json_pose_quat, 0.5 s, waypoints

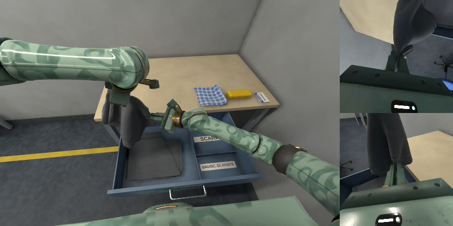R 483 33 927, 46 81 -37, 89 -39 24, 6. L 485 134 1065, 46 37 -81, -89 24 -39, 8. Base. Head -6 52. Camera 134 -8 1389, 62 -6 -79, -10 -100 0
{"right": {"position": [0.483, 0.033, 0.927], "rotation": [0.218, -0.657, -0.506, -0.515], "gripper": 0.006}, "left": {"position": [0.485, 0.134, 1.065], "rotation": [0.309, -0.616, 0.725, -0.008], "gripper": 0.008}, "base": [0.000, 0.000, 0.000], "head": [-0.100, 0.902]}

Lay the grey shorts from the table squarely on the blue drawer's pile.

{"right": {"position": [0.483, 0.060, 0.914], "rotation": [0.290, -0.629, -0.462, -0.554], "gripper": 0.007}, "left": {"position": [0.484, 0.132, 1.069], "rotation": [0.344, -0.599, 0.721, 0.057], "gripper": 0.006}}
